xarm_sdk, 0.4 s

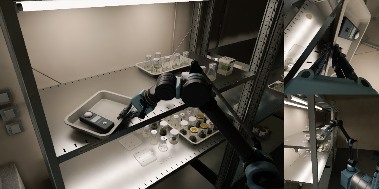R 320 675 1449, 15 68 -71, 16 70 70, 10. Camera -370 480 1960, 86 15 -49, 17 -98 1
arm.set_servo_cartesian([319.6, 675.3, 1448.7, 135.6, 0.0, 167.3])
arm.set_gripper_position(74)

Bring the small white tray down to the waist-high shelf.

arm.set_servo_cartesian([302.6, 643.8, 1471.0, 134.9, -0.2, 167.3])
arm.set_gripper_position(0)
